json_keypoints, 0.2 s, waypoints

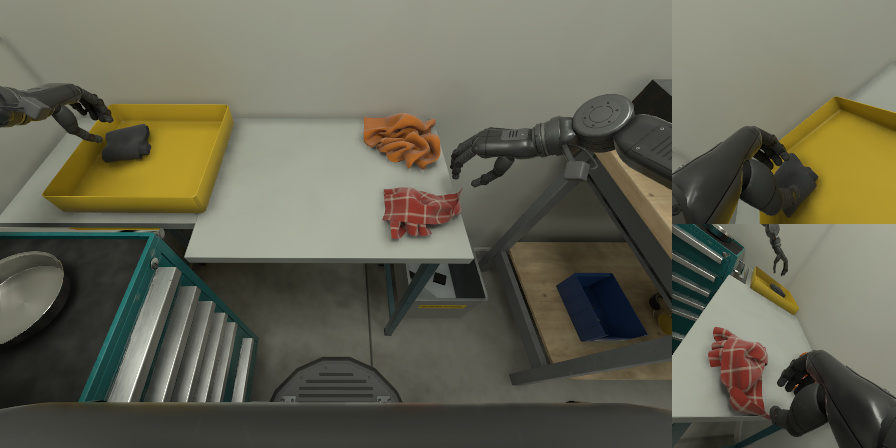R 497 -280 77, 9 19 -98, 42 88 21, 28, tips 15 25 124, 21 68 125, 4 69 125, -12 69 122, -27 71 109. L 591 512 131, 28 -7 -96, -95 12 -29, 36, tips 15 -21 124, 21 -72 125, 4 -72 125, -12 -73 122, -28 -74 109. Base. Head 0 55. Camera 72 1 528, 56 0 -83, 0 -100 0
{"right": {"points": [486.4, -302.6, 194.1, 487.0, -301.1, 71.7, 507.2, -258.5, 81.8], "thumb": [15.2, 25.3, 124.4], "index": [21.2, 68.3, 125.2], "middle": [4.1, 68.8, 125.4], "ring": [-12.4, 68.8, 121.5], "little": [-27.2, 70.9, 109.1]}, "left": {"points": [557.1, 520.4, 246.2, 564.0, 514.9, 123.2, 617.3, 508.4, 139.3], "thumb": [15.1, -21.2, 124.3], "index": [20.6, -72.1, 125.5], "middle": [4.2, -72.3, 125.2], "ring": [-12.2, -72.9, 121.6], "little": [-27.8, -74.5, 109.2]}, "base": [0.0, 0.0, 0.000], "head": [0.001, 0.960]}

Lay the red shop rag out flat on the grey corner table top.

{"right": {"points": [485.7, -302.4, 145.3, 486.4, -301.0, 22.9, 506.9, -258.8, 32.9], "thumb": [15.3, 25.0, 124.5], "index": [21.2, 68.5, 125.5], "middle": [4.1, 68.1, 124.9], "ring": [-12.5, 68.7, 121.6], "little": [-27.1, 70.7, 109.1]}, "left": {"points": [558.1, 451.9, 278.8, 554.3, 427.2, 159.3, 597.1, 415.7, 168.9], "thumb": [15.0, -24.1, 124.3], "index": [20.6, -69.3, 125.5], "middle": [4.2, -69.4, 125.2], "ring": [-12.2, -70.1, 121.6], "little": [-27.8, -71.5, 109.1]}, "base": [0.1, 0.1, 0.000]}
